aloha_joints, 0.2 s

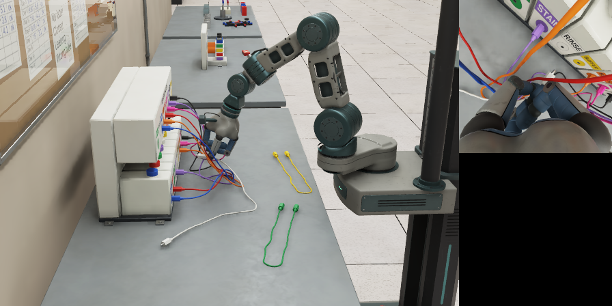R joints -35 66 8 126 -9 25 73, 560 -64 75, 38 -6 -93, -15 -99 0, 0, tips 0 6 147, -23 0 93, 0 21 156, 16 0 122. Torso joints 575. Base. Camera 565 1698 789, -3 -93 -37, -100 4 -1
[-0.610, 1.148, 0.142, 2.201, -0.161, 0.431, 1.276, 0.00, 0.000, 0.006, 0.147, -0.023, 0.000, 0.093, 0.000, 0.021, 0.156, 0.016, 0.000, 0.122, 0.575, 0.000, 0.000, 0.000]

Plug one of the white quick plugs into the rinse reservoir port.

[-0.599, 1.073, 0.262, 2.114, -0.131, 0.383, 1.319, 0.00, 0.000, 0.012, 0.142, -0.024, 0.000, 0.098, 0.000, 0.005, 0.148, 0.024, 0.000, 0.106, 0.575, 0.000, 0.000, 0.000]
